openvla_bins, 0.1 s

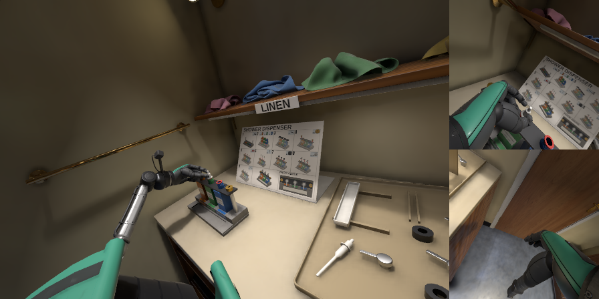R 451 267 -94, 27 92 27, 88 -36 33, 96, tips 15 -12 123, 21 106 124, 4 106 125, -13 107 122, -28 104 102. L -77 100 706, 98 16 8, 3 30 -95, 10, tips 15 -29 124, 15 -64 125, 6 -44 74, -10 -40 66, -21 -39 59. Base. Head 67 9. Camera 437, -27 -92 -27

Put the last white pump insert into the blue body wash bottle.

128 128 128 128 128 128 255 128 128 128 128 128 128 128 128 128 128 128 128 128 128 128 131 119 121 131 136 132 27 128 128 128 128 128 128 128 128 128 128 128 128 128 128 128 128 128 128 128 128
